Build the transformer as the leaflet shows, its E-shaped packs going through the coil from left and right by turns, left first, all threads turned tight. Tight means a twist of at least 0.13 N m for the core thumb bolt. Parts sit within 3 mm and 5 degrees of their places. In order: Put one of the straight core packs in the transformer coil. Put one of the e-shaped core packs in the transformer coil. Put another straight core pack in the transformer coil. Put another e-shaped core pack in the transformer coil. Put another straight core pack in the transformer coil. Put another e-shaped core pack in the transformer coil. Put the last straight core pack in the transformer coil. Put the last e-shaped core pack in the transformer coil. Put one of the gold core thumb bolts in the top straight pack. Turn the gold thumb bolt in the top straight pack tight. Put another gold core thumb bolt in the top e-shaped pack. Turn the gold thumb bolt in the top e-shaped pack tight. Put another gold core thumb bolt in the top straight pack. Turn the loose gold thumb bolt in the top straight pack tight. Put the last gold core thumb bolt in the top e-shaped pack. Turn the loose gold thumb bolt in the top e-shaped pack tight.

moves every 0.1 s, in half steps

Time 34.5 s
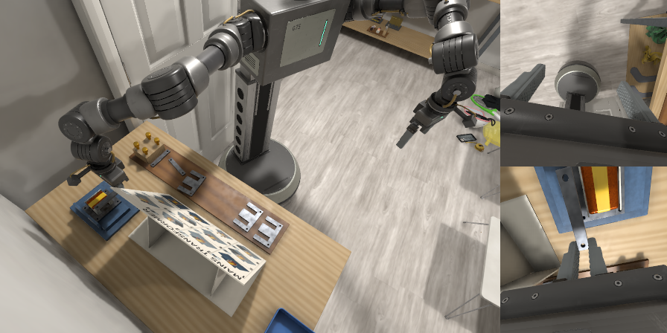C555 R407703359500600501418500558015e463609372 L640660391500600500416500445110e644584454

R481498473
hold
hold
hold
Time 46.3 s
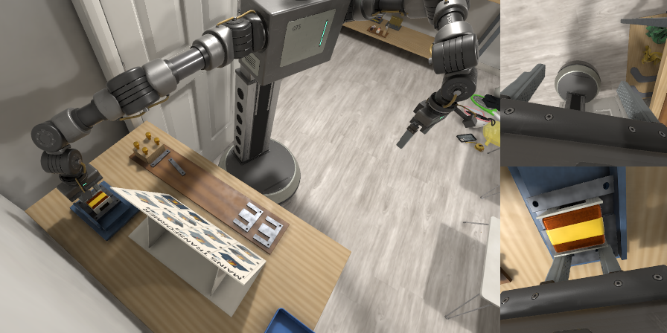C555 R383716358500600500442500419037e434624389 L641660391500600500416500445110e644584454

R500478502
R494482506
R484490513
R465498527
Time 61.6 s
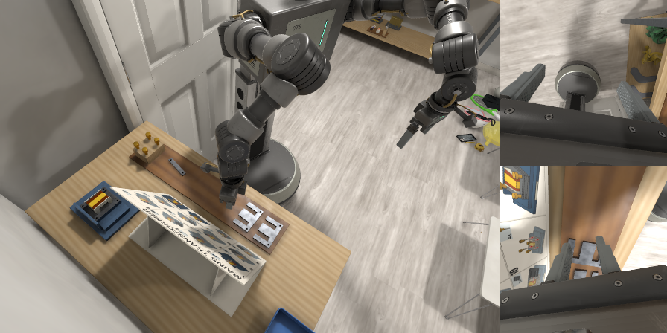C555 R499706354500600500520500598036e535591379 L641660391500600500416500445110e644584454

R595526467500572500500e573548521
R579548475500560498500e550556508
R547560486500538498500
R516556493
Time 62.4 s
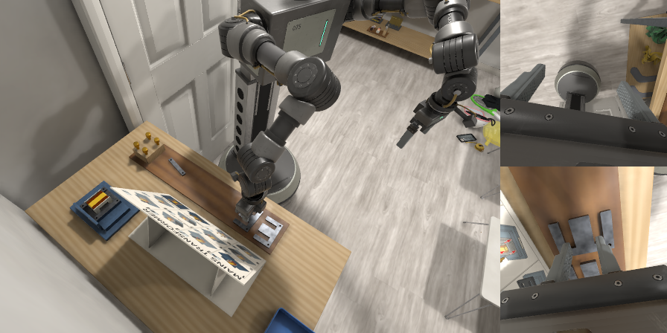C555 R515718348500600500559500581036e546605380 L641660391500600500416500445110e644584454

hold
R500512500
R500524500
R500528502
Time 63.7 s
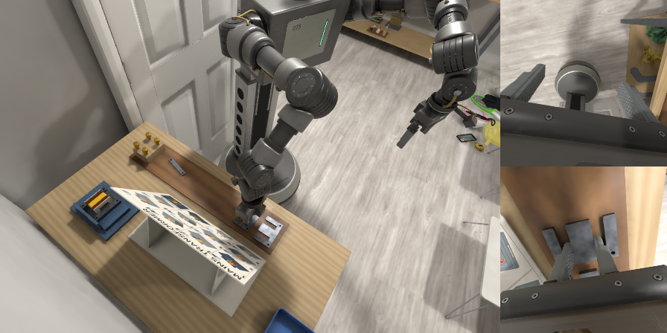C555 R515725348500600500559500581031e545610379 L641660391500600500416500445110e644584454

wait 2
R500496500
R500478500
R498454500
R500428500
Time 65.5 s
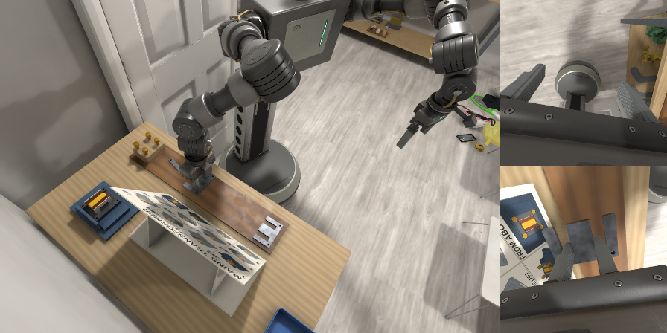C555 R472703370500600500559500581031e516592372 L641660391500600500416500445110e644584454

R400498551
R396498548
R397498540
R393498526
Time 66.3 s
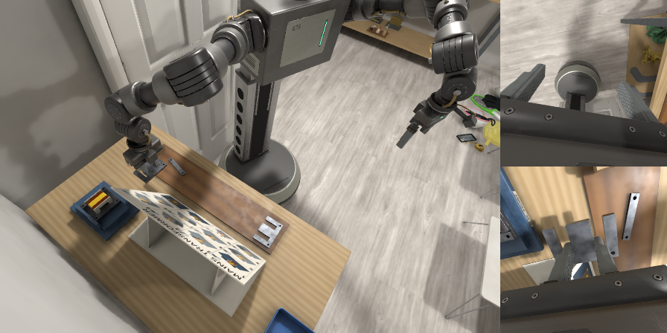C555 R429703380501600500559500581031e476597371 L641660391500600500416500445110e644584454

R421496425
R435496410
R445498402
R456498396
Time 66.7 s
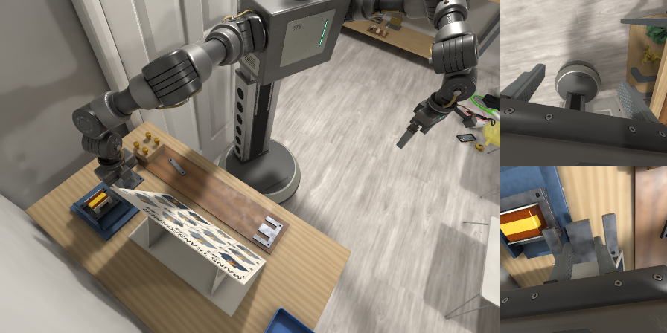C555 R412703362500600501558499581031e464601374 L641660391500600500416500445110e644584454

R461498399
R471496415498500500500
R478496441
R491496468
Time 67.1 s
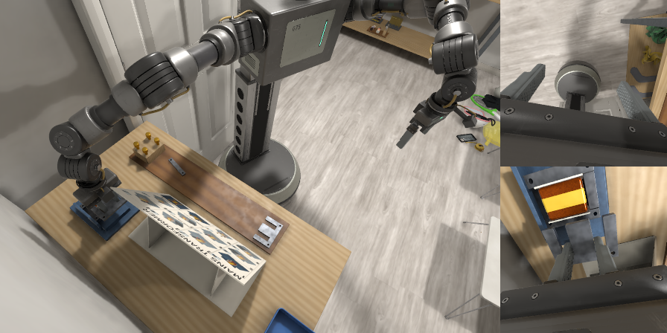C555 R405703346500600501558499581031e453606378 L641660391500600500416500445110e644584454

hold
hold
hold
R500498500
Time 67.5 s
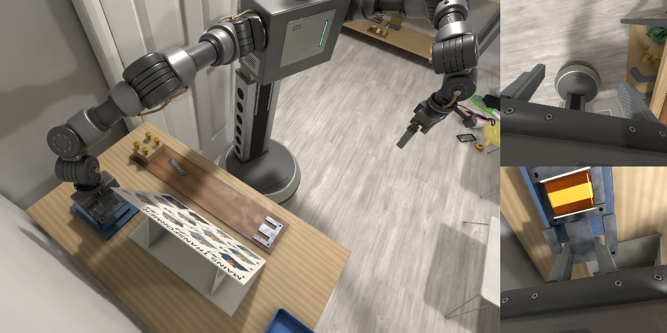C555 R405703343500600500558500581031e452606378 L641660391500600500416500445110e644584454

hold
hold
R500516502
R500534504
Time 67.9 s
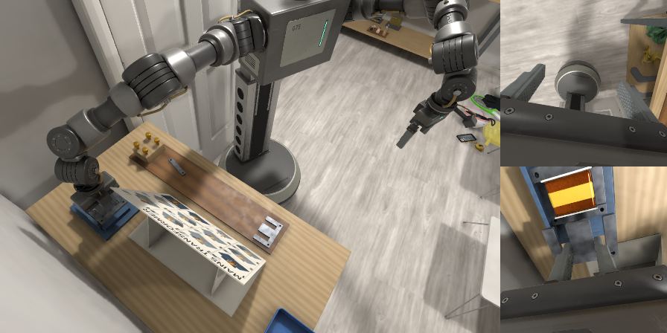C555 R404704343500600500558500581031e452607378 L641660391500600500416500445110e644584454

R500542504
R498536500
R498526500
R500516500
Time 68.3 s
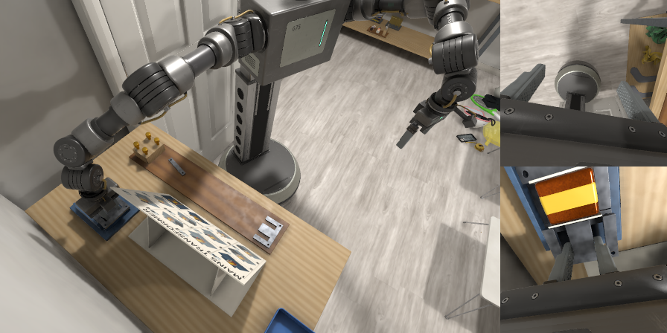C555 R404713343500600500558500581031e450613378 L641660391500600500416500445110e644584454

R502508500
R500504500
R498500500
R496498502
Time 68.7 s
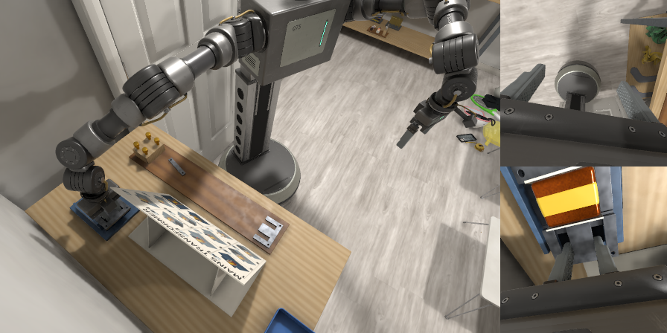C555 R404714343500600500558500581031e450615378 L641660391500600500416500445110e644584454

R494498504
R492498508
R488498510
R486498512
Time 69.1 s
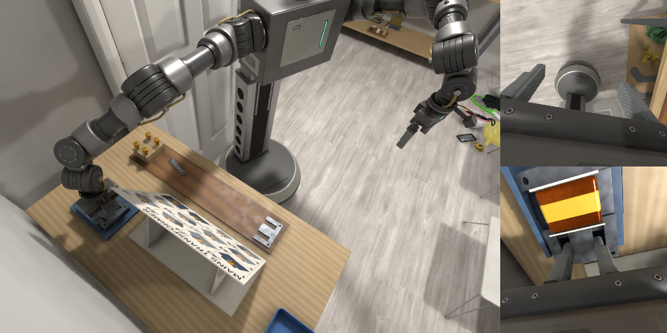C555 R402714344500600500558500581031e448615379 L641660391500600500416500445110e644584454

R484498513
R484498513
R486498512
R490498510
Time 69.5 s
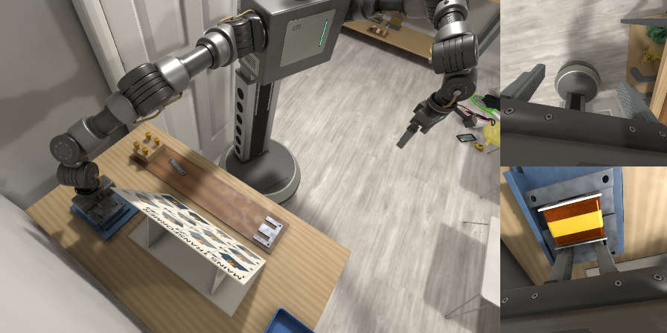C555 R399714347500600500558500581031e446615380 L641660391500600500416500445110e644584454

hold
hold
R500500500
hold
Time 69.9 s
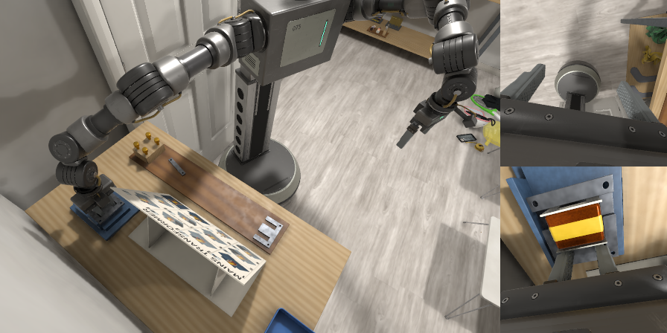C555 R398714347500600500558500581031e445615380 L641660391500600500416500445110e644584454

hold
R500500500500500500510
R500500500500500500506
hold
hold
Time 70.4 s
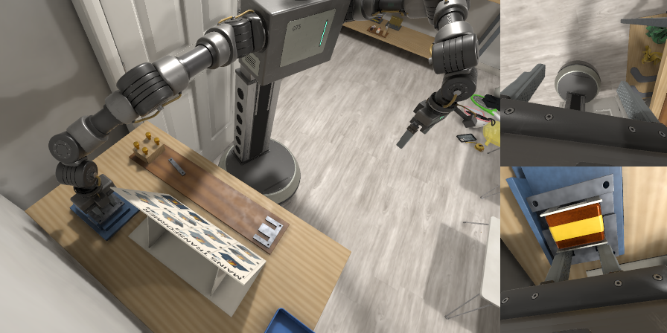C555 R398714347500600500558500581037e445615380 L641660391500600500416500445110e644584454

R500494502
R500482502
R506478498
R514484492498500496500
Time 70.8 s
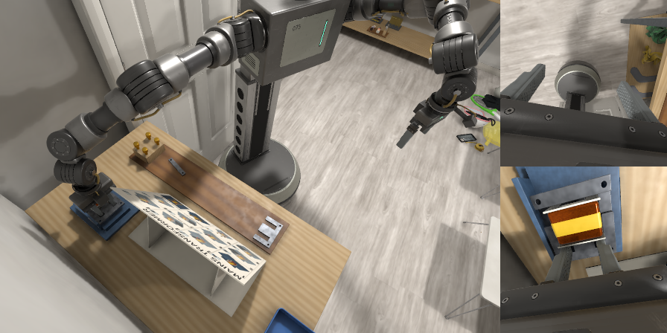C555 R399711347500600500558500581037e446613380 L641660391500600500416500445110e644584454

R527492481496500494500
R543498467494500492500
R545506470494500492500
R527516483
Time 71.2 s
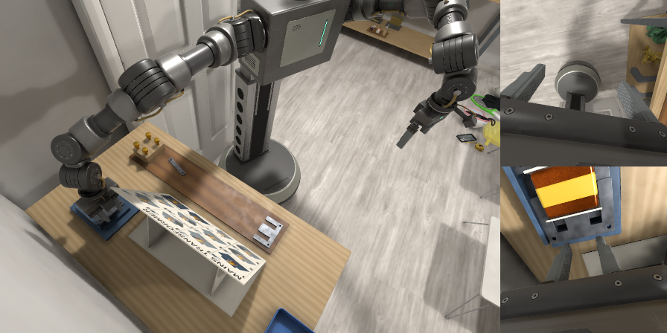C555 R406712341506600496558500581037e448612379 L641660391500600500416500445110e644584454

R502518500
R488512508500500502500
R482504513502500504500
R481500515506500508500
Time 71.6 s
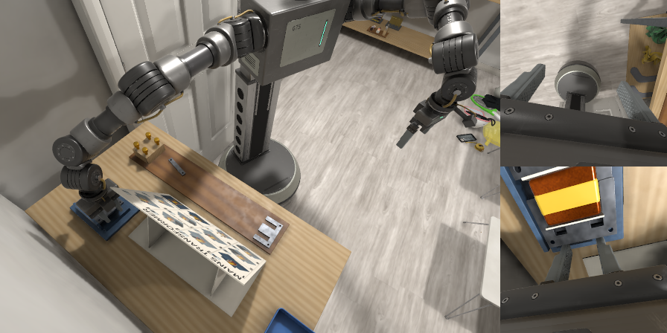C555 R404714342505600497558500581037e447614380 L641660391500600500416500445110e644584454

R481500515506500508500
R486500512504500506500
R488500508
hold
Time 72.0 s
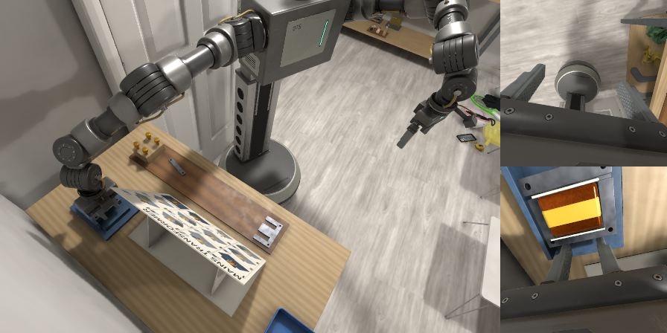C555 R401714345500600500558500581037e448614379 L641660391500600500416500445110e644584454

R496498504
hold
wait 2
R500500500
R500498500
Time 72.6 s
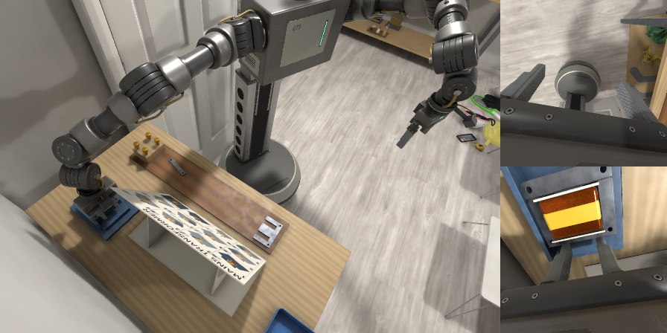C555 R401714345500600500558500581037e447614379 L641660391500600500416500445110e644584454

R504480498
R508460496502498500500
R510446500502492500500
R510446514500482500496
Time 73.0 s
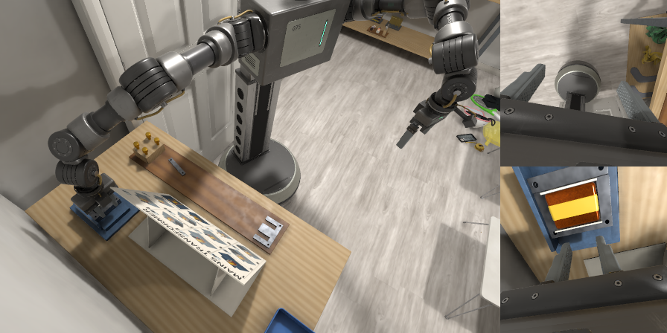C555 R402707345500600500557500582037e449610379 L641660391500600500416500445110e644584454

R517466541500450500500
R524490567500420500493
R529502581500402500500
R531504583500398500500
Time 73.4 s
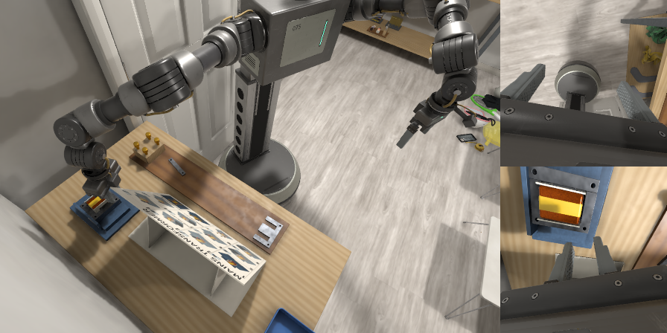C555 R406703357500600500511500599030e460607374 L641660391500600500416500445110e644584454

R533504583502398500500
R533504583502398500496e539514483
R535504581500396500500e534508487
R539502579500394500500e526494493
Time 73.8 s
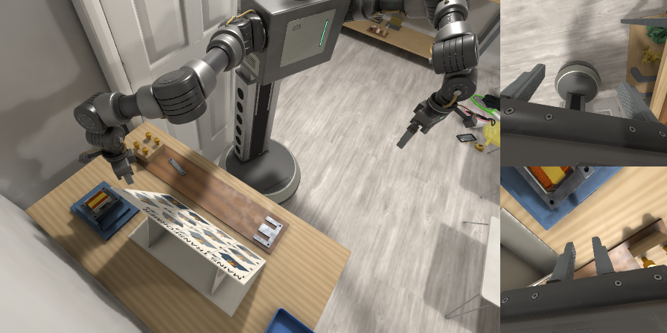C555 R413704373500600499442500581026e469610370 L641660391500600500416500445110e644584454

R545504578502396500500e526498493
R549504576502396498500e520494495
R549504574502396498500e516492497
R552504570502396500500e516500497
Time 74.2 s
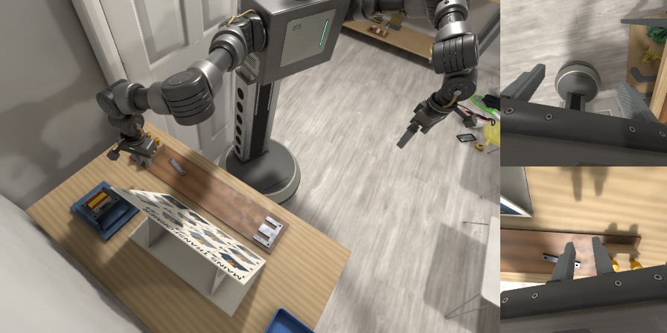C555 R423705389500600500402500521026e474609369 L641660391500600500416500445110e644584454

R556504570502396500500
R556508570502396500500
R552528562500406498500
R542548551500420498500
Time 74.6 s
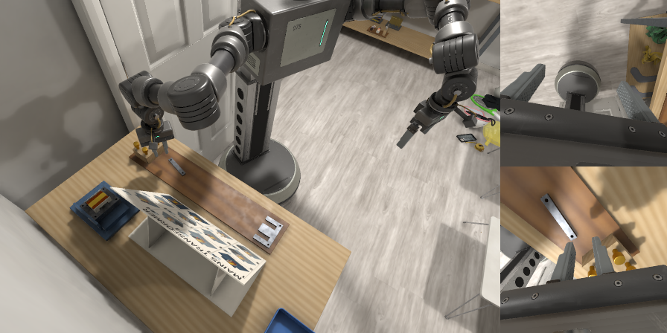C555 R434708403499600500413499451026e476613368 L641660391500600500416500445110e644584454

R525558533502452498500
R510556514502478500500
R502534502
hold
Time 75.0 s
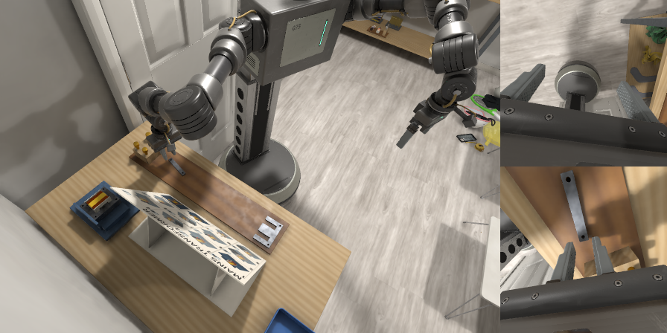C555 R437718407500600500426500433026e474620367 L641660391500600500416500445110e644584454

R502500500
hold
hold
R498512500
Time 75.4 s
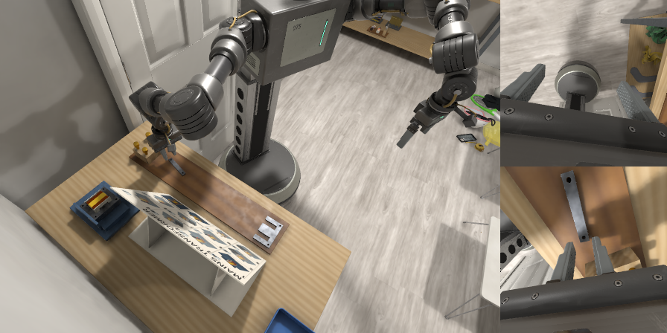C555 R438718407500600500426500433026e474620367 L641660391500600500416500445110e644584454

R500524500
R500528500
R500522500500498500500
R500516502
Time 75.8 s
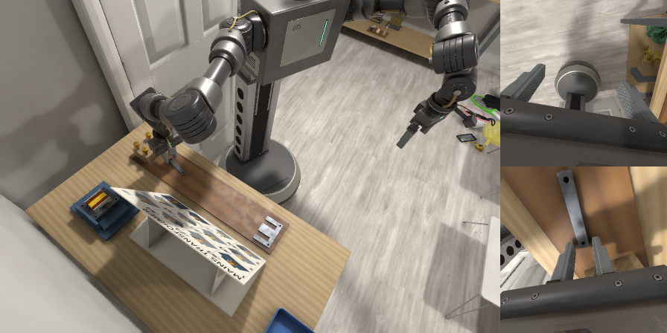C555 R438723407500600500426500433026e473624368 L641660391500600500416500445110e644584454

R500510502
R500506500
R500502500500500500473
hold
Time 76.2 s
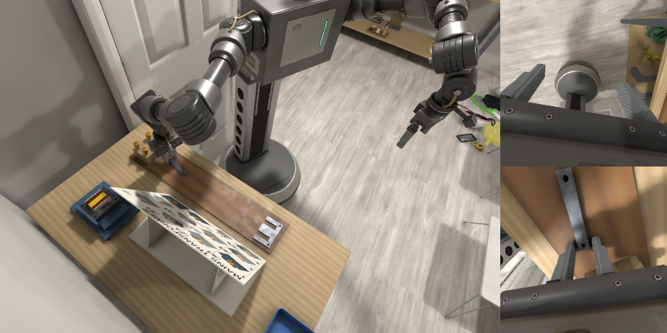C555 R438725407500600500426500432026e473625368 L641660391500600500416500445110e644584454

hold
hold
R500496500
R500478500
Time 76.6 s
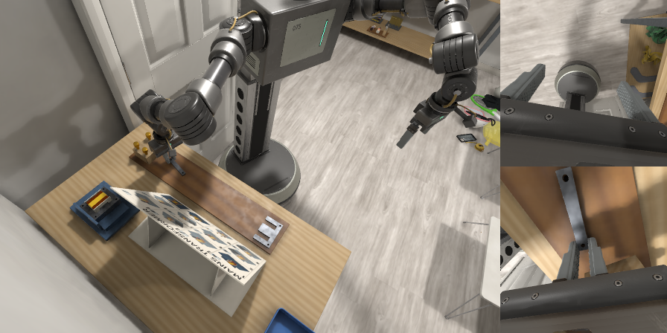C555 R438725407500600500426500432015e473625368 L641660391500600500416500445110e644584454

R500454500
R500428500
R498414498500504500500
R487420478500520500500
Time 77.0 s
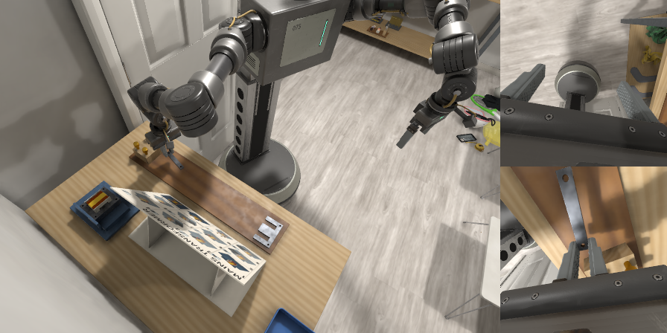C555 R437712407500600500426500433015e475616367 L641660391500600500416500445110e644584454

R472436453500538498500e512426508
R455464426500556500500e502440512
R441486410500568500500e494466508
R437498404500574502500e488490506
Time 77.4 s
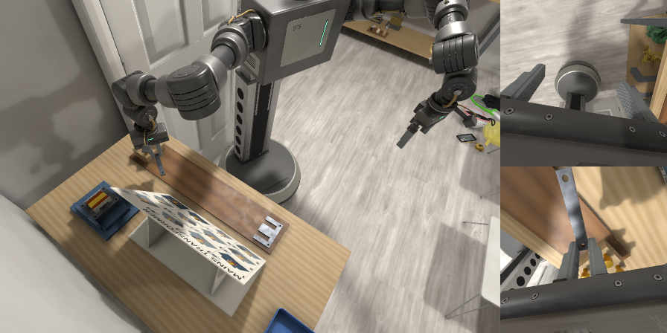C555 R431703396500600501409501458015e476605369 L641660391500600500416500445110e644584454

R437500402498576502500e474492509
R437500400498576502500e462490513
R439500404498576500500
R439500406498576502500
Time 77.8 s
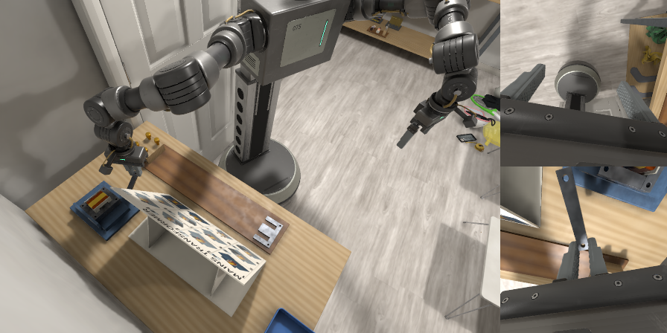C555 R416703373500600501401500517015e469603371 L641660391500600500416500445110e644584454

R441500408498572502500
R453500424498558502500
R468500447498542500500
R485500473498522500500
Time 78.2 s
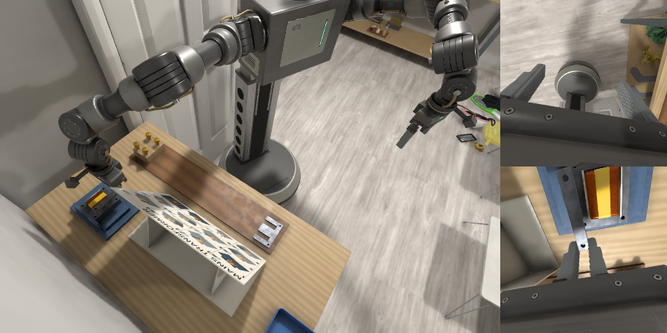C555 R407703359500600501415500553015e458603376 L641660391500600500416500445110e644584454

hold
hold
hold
hold
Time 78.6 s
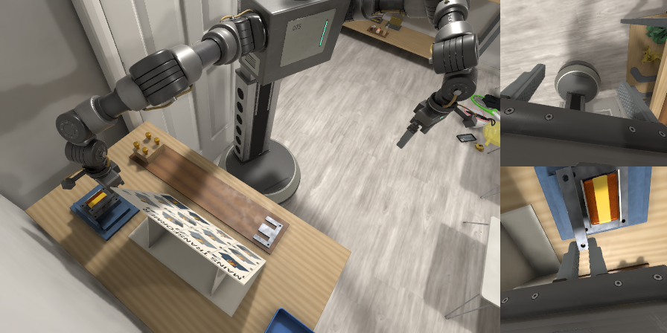C555 R406703357500600500419500558015e457603376 L641660391500600500416500445110e644584454

R498514500
R496530500
R496534502
R496530500
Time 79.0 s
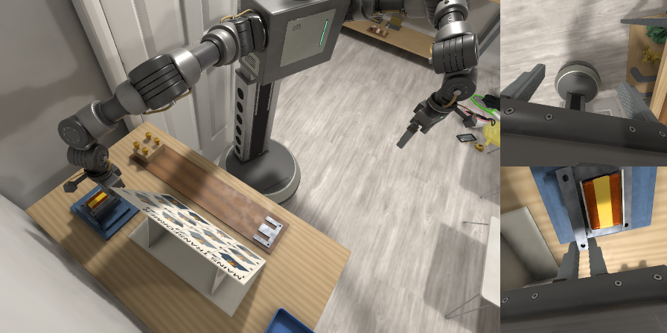C555 R405707357500600500419500558015e456606376 L641660391500600500416500445110e644584454

R498522500
R498516500
R498510502
R496506500
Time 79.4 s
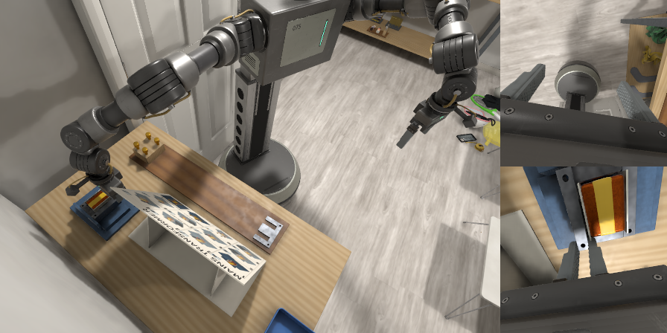C555 R404712357500600500419500558015e454609376 L641660391500600500416500445110e644584454

R496502500
R496502500
hold
R500500500
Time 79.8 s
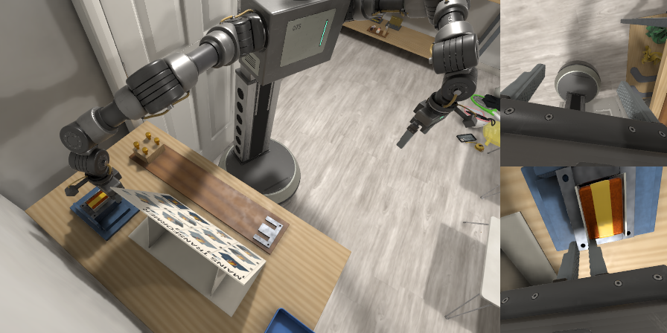C555 R404712357500600500419500558015e453610377 L641660391500600500416500445110e644584454

hold
hold
R500500500500500500510
R500500500500500500509
hold
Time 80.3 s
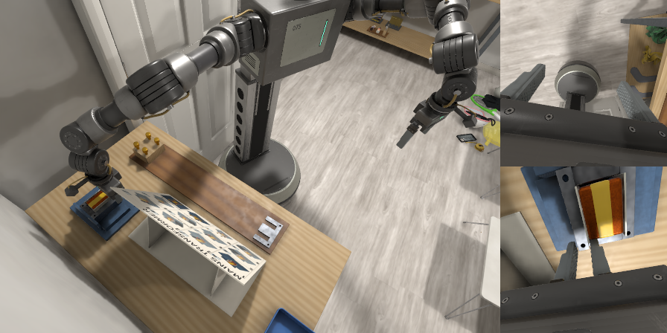C555 R404712357500600500419500558024e454610377 L641660391500600500416500445110e644584454

hold
R502490502
R506470508
R514456514500498500500
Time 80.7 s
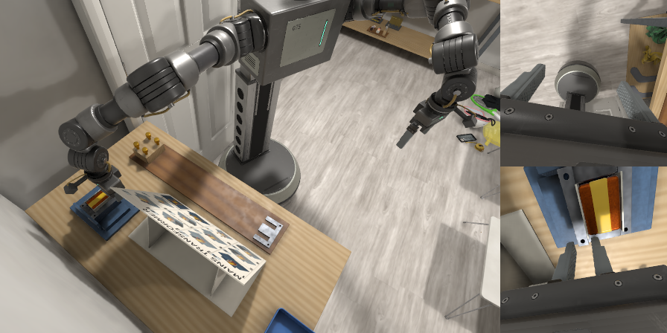C555 R404709357500600500419500558024e455608376 L641660391500600500416500445110e644584454

R521454525500496500500
R537466537500488500504
R556486554500478500500
R572498569500470500507
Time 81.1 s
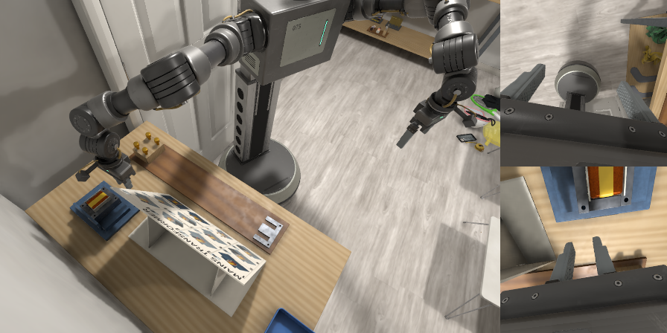C555 R413703366500600500413500549032e464602373 L641660391500600500416500445110e644584454

R579502575500466500500e573492479
R586500571502466500503e573492483
R592502563502464500500
R596502545502462498500
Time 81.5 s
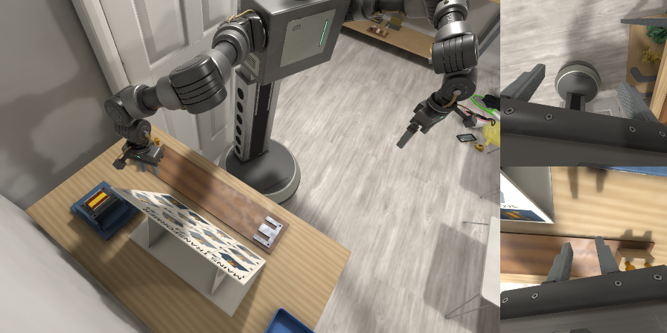C555 R431704380499600500403500525035e480600369 L641660391500600500416500445110e644584454

R603502528502460498500
R606502504500460500503
R605502482500462500500
R603502466502464498500
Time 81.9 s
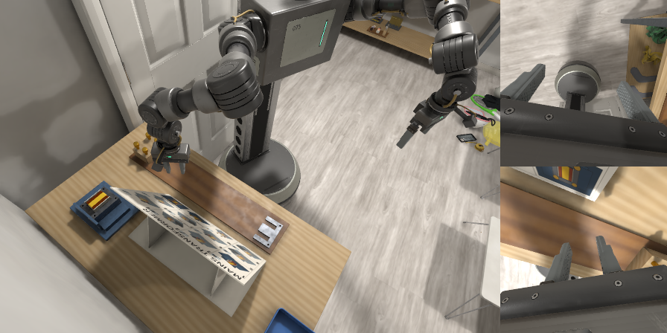C555 R453704379499600500400499497038e500600368 L641660391500600500416500445110e644584454

R600502453502466498500
R596504447500466500500
R594504447500466500500e593494521
R598502447500466498500
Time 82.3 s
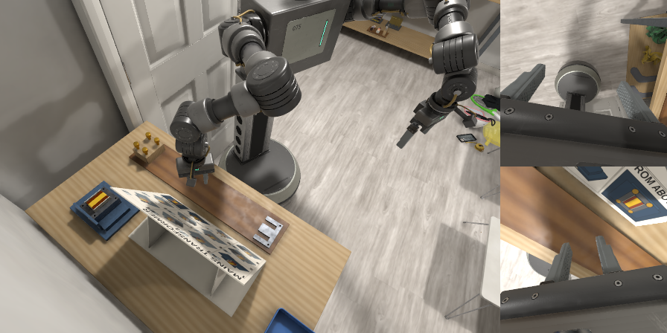C555 R470705370500600500403500476038e521600371 L641660391500600500416500445110e644584454

R596500447500468498500
R596502447500466500500
R594502447498468500500
R598502445498468500500
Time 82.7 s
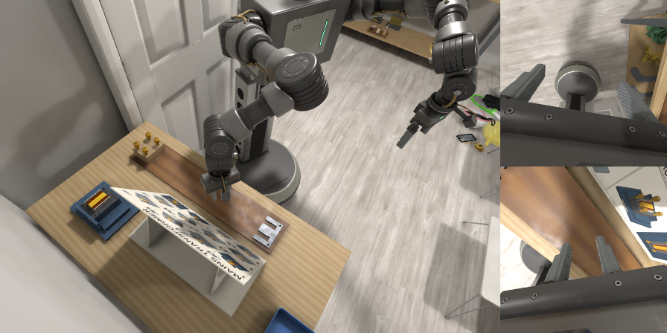C555 R493705358500600500413500451038e537601377 L641660391500600500416500445110e644584454

R596502445500466500500
R596502447500466498500
R596502447500466498500e537502523
R596502447500468500500
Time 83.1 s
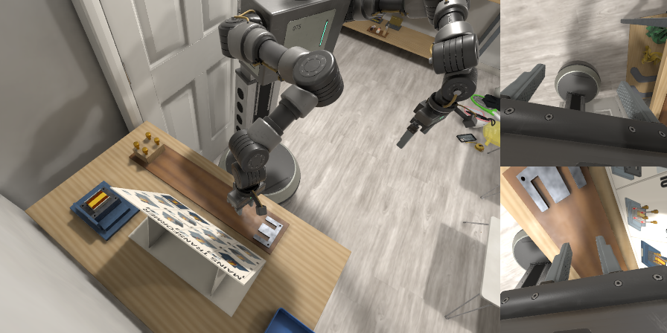C555 R513706346500600501427500431038e548602382 L641660391500600500416500445110e644584454

R596502447498468500500
R590514451498468500500
R580538457500472498500
R555556468500480498500
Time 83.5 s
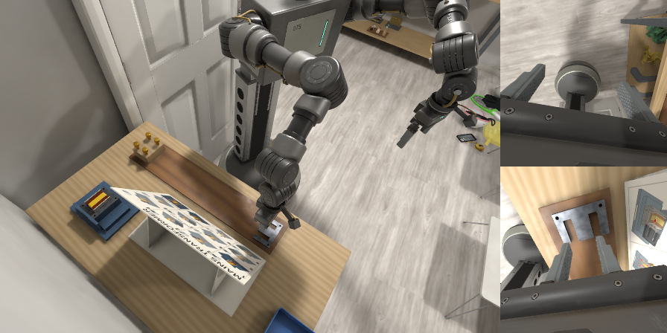C555 R530711337500600501443500418038e553607384 L641660392500600500416500445110e644584454

R527560483
R506546494
R500522500498500500500
hold
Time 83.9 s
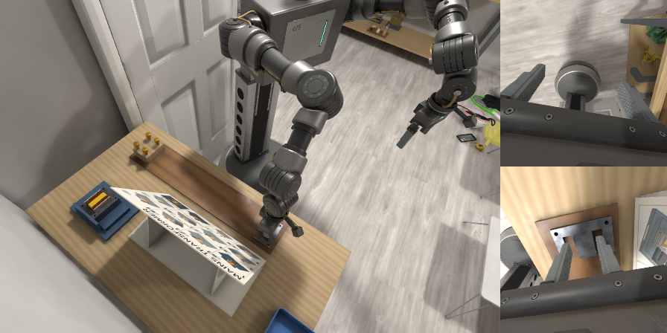C555 R532718335500600500445500416038e553614383 L641660391500600500416500445110e644584454

hold
hold
R498512500
R498524498
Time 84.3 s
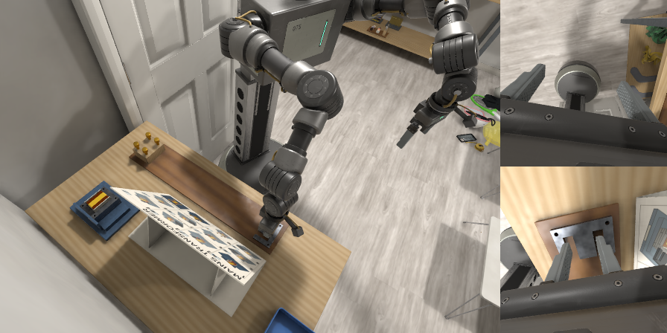C555 R532719335500600500445500416038e553615383 L641660391500600500416500445110e644584454

R498528500
R500522500
R500518500
R500512500
